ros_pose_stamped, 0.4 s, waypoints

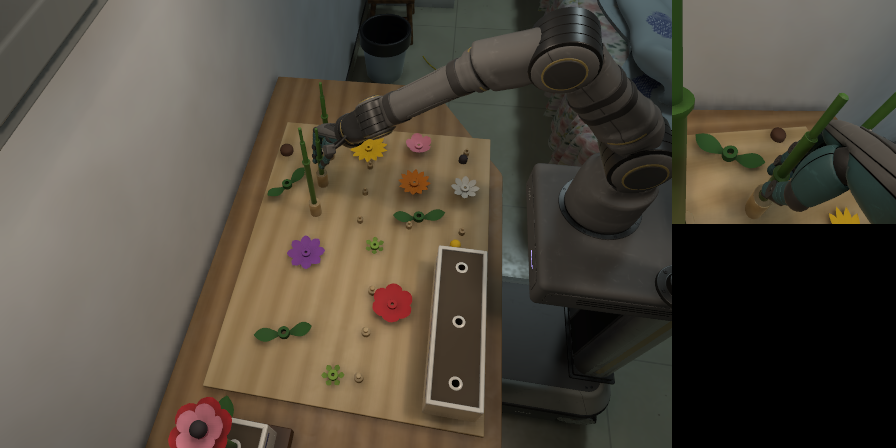R 622 -41 93, 26 22 -94, 65 -76 0, 7, tips 13 26 105, 18 46 107, 3 46 106. Base. Camera 411 587 878, 16 -51 -85, -98 -18 -7
pose: {position: {x: 0.6223, y: -0.0412, z: 0.0933}, orientation: {x: -0.923, y: -0.344, z: -0.161, w: 0.060}}
gripper: {position: 0.0070}
thumb: {thumb_x: 0.0131, thumb_y: 0.0264, thumb_z: 0.1047}
index: {index_x: 0.0180, index_y: 0.0457, index_z: 0.1065}
middle: {middle_x: 0.0034, middle_y: 0.0462, middle_z: 0.1055}
base: {forward: 0.0000, left: 0.0000, turn_left: 0.000}

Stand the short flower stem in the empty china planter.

pose: {position: {x: 0.6226, y: -0.0407, z: 0.1142}, orientation: {x: -0.923, y: -0.344, z: -0.161, w: 0.060}}
gripper: {position: 0.0023}
thumb: {thumb_x: 0.0130, thumb_y: 0.0292, thumb_z: 0.1042}
index: {index_x: 0.0178, index_y: 0.0443, index_z: 0.1050}
middle: {middle_x: 0.0035, middle_y: 0.0448, middle_z: 0.1053}
base: {forward: -0.0001, left: 0.0000, turn_left: 0.000}
